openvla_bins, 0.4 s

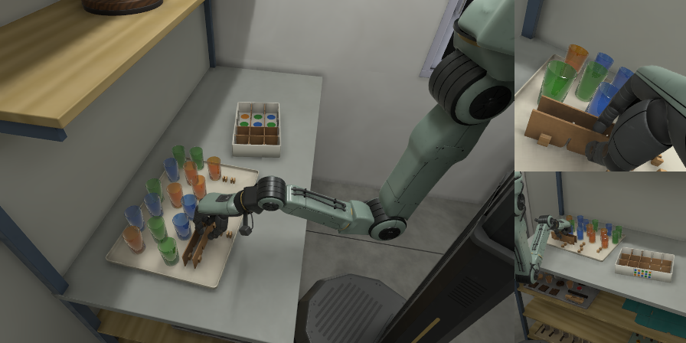R -149 177 910, -29 74 61, -88 -45 12, 3, tips 19 40 148, 21 72 150, 8 53 90, -13 48 80. Base. Camera 817, 1 -72 -69

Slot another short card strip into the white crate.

125 130 131 128 128 128 1 128 130 128 128 124 128 128 128 128 128 128 128 128 128 128
